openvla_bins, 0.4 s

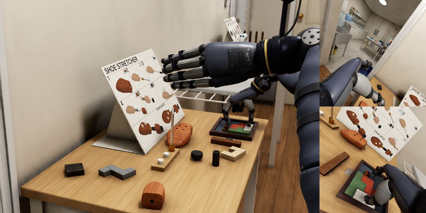R 286 56 1452, -1 95 30, -93 -12 34, 58, tips 15 10 124, 24 83 126, 7 82 125, -10 40 64, -22 39 58. L 65 -82 766, -47 10 88, 88 -5 47, 96, tips 15 12 123, 21 -106 124, 4 -106 125, -13 -107 122, -28 -104 102. Base. Camera 518, 2 -95 -30

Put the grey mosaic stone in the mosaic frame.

128 113 123 128 128 128 152 128 129 128 128 128 128 128 128 128 128 128 128 128 128 128 128 128 128 128 128 128 255 128 128 128 128 128 128 128 128 128 128 128 128 128 128 128 128 128 128
